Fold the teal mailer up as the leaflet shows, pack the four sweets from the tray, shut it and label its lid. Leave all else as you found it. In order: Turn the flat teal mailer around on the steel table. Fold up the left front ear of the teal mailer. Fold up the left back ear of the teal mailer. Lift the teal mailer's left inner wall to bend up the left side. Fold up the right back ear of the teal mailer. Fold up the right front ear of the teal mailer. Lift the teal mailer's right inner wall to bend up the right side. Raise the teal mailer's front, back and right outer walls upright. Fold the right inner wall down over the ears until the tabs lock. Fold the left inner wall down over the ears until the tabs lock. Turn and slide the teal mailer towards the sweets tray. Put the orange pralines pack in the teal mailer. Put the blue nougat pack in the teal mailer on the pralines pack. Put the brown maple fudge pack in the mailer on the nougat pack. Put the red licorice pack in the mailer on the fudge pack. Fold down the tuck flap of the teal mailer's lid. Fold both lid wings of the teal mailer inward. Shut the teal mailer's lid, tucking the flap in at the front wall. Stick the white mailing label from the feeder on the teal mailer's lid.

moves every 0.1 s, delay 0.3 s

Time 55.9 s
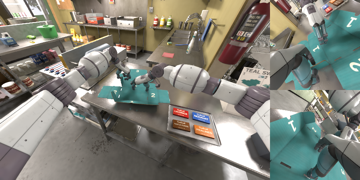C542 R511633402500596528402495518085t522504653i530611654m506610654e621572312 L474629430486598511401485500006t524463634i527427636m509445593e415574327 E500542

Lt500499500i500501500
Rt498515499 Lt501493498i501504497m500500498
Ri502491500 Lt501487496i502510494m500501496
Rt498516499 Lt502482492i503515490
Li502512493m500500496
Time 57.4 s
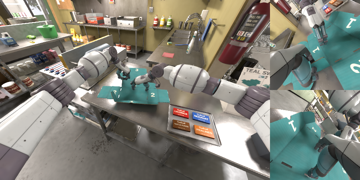C542 R511633402500596528402495518084t520507653i530612654m506610654e621572312 L474628429486598513401486501000t524456632i528437634m509446581e414574326 E500542

Rt502516500 L499494495512500499500
Rt503516500i501484500 L498494494513500499500
L498494493514500500500
L499494493515500500500
L499494492515500499500
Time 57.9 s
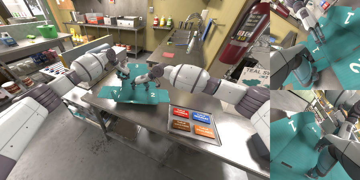C542 R511633402500596528402495518083t520507653i530610654m506610654e621572312 L474625427486594532401486498000t525456632i528437635m509445579e400577319 E500542

L499495491515500499500
Rt504516499 L498495490515500499500i504516488m500499500
Ri501484500 L499496489515500500500
L498494486514501500500
Rt504515500i501484501 L499494484512501500500e479504481
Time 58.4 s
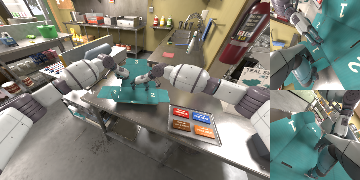C542 R511633402500596528402495517082t520507653i530610654m506610654e621572312 L474622423487582556401488494000t525456632i528437635m509445579e386582309 E500542

L499496489e487501488
Rt505515500 L501498496502500500500t501482491i504518487e496500496
Rt505514500i499484500 L502498500e500499500
Le500499501
hold
